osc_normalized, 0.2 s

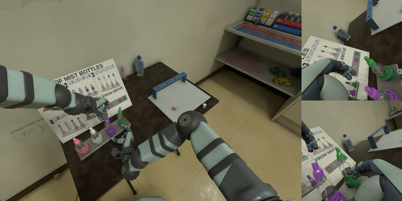R 453 164 73, 55 79 -25, 82 -57 0, 56, tips 12 5 104, 20 73 105, 5 74 105, -8 34 55. L 496 214 170, 1 1 -100, -99 14 -1, 52, tips 13 -7 105, 20 -72 105, 5 -72 105, -9 -34 55. Base. Head 0 48. Camera 132 3 660, 67 0 -74, 0 -100 0

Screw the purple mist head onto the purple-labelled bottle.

[0.000, 0.009, -0.001, 0.000, 0.000, 0.000, -0.39, 0.000, 0.000, 0.000, 0.000, 0.000, 0.000, 0.000, 0.000, 0.000, 0.000, 0.000, 0.000, -0.009, 0.031, -0.124, -0.009, -0.001, 0.150, -0.30, 0.000, 0.000, 0.000, 0.000, 0.000, 0.000, 0.000, 0.000, 0.000, 0.000, 0.000, 0.000, 0.000, 0.000, 0.000, 0.000, 0.000]
